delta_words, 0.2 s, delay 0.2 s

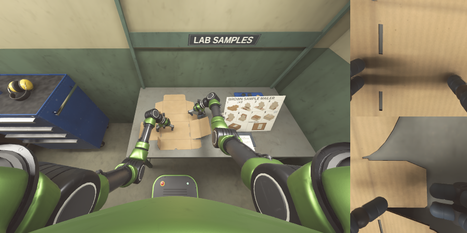R 175 854 541, -11 99 0, 99 11 3, 44, tips 0 -31 129, 12 30 131, -12 30 130. L -80 869 416, 0 100 1, 100 0 2, 99, tips 0 56 146, 12 -59 146, -12 -61 146. Base. Head 0 58. Camera 887, 0 85 53, 100 0 0

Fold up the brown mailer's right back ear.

R down 17 tipaway 0 open 1t500500500i500500500m500500500 L right 1 down 9 near 2 tipaway 0 close 1t500503500i500502501m500504501 B500500500
